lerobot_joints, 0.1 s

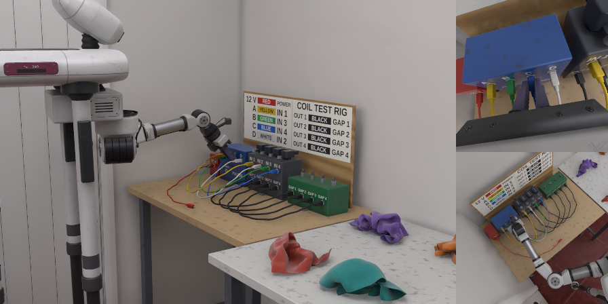R joints -84 82 79 83 105 61 -9, 805 431 120, 63 12 -77, 18 -98 0, 13. Torso joints 619. Base. Camera -157 -1826 617, 38 90 -19, 92 -39 0
{"j1.pos": -84.1, "j2.pos": 81.9, "j3.pos": 78.8, "j4.pos": 82.8, "j5.pos": 105.1, "j6.pos": 60.5, "j7.pos": -8.8, "grip.pos": 12, "t1.pos": 618.6, "forward.pos": 0.0, "left.pos": 0.0, "turn_left.pos": 0.0}

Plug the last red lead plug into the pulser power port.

{"j1.pos": -82.9, "j2.pos": 82.0, "j3.pos": 78.8, "j4.pos": 81.2, "j5.pos": 105.1, "j6.pos": 60.2, "j7.pos": -8.3, "grip.pos": 0, "t1.pos": 618.5, "forward.pos": -0.1, "left.pos": 0.0, "turn_left.pos": 0.0}
